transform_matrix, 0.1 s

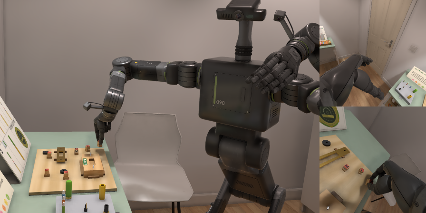R 286 -482 849, 0 0 -100, -43 -90 0, 2, tips 15 33 125, 16 57 127, 6 44 68, -10 40 60, -21 39 54. L 468 225 1211, 43 -60 -68, -86 -50 -10, 96, tips 15 12 123, 21 -106 124, 4 -106 125, -13 -107 122, -28 -104 102. Camera 1345 562 1320, -80 -56 -21, -59 81 7
right matrix: 0.901 -0.435 0.002 0.286 -0.435 -0.901 0.004 -0.482 0.000 -0.004 -1.000 0.849; gripper: 0.002; thumb: 0.015 0.033 0.125; index: 0.016 0.057 0.127; middle: 0.006 0.044 0.068; ring: -0.010 0.040 0.060; little: -0.021 0.039 0.054
left matrix: 0.277 -0.861 0.426 0.468 -0.628 -0.498 -0.598 0.225 0.727 -0.101 -0.679 1.211; gripper: 0.096; thumb: 0.015 0.012 0.123; index: 0.021 -0.106 0.124; middle: 0.004 -0.106 0.125; ring: -0.013 -0.107 0.122; little: -0.028 -0.104 0.102

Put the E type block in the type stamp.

right matrix: 0.969 -0.246 0.004 0.307 -0.246 -0.969 0.022 -0.467 -0.001 -0.022 -1.000 0.869; gripper: 0.000; thumb: 0.016 0.045 0.121; index: 0.017 0.046 0.122; middle: 0.006 0.044 0.065; ring: -0.010 0.041 0.057; little: -0.021 0.040 0.052
left matrix: 0.277 -0.861 0.426 0.468 -0.627 -0.498 -0.599 0.225 0.728 -0.101 -0.678 1.211
